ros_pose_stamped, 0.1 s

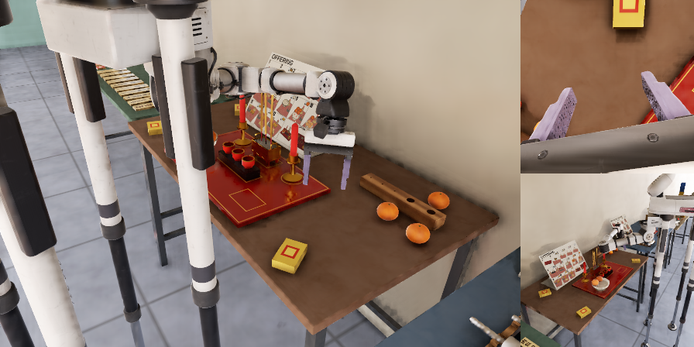R 452 -235 150, -23 -11 -97, -43 90 0, 78. Base. Camera -270 -602 631, 68 53 -50, 62 -79 1
pose: {position: {x: 0.4524, y: -0.2349, z: 0.1499}, orientation: {x: 0.221, y: -0.966, z: 0.028, w: 0.127}}
gripper: {position: 0.0775}
base: {forward: 0.0000, left: 0.0000, turn_left: 0.000}

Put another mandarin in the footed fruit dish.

pose: {position: {x: 0.4523, y: -0.2344, z: 0.1501}, orientation: {x: 0.221, y: -0.966, z: 0.028, w: 0.128}}
base: {forward: -0.0060, left: -0.0254, turn_left: -0.001}
